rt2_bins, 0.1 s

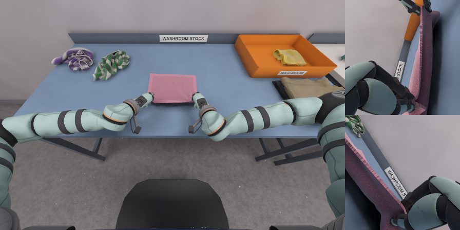R 524 -104 847, 61 0 -80, 77 27 58, 0, tips 12 34 105, 18 41 105, 3 43 105. L 523 105 850, 60 -1 -80, -56 71 -43, 0, tips 11 -33 105, 18 -42 105, 4 -46 106. Base. Head 0 46. Camera 183 0 1274, 52 0 -85, 0 -100 0

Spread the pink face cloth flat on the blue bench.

0 125 128 126 129 127 127 255 128 128 128 128 128 128 128 128 128 125 128 126 128 128 128 255 128 128 128 128 128 128 128 128 128 128 128 128 128 128
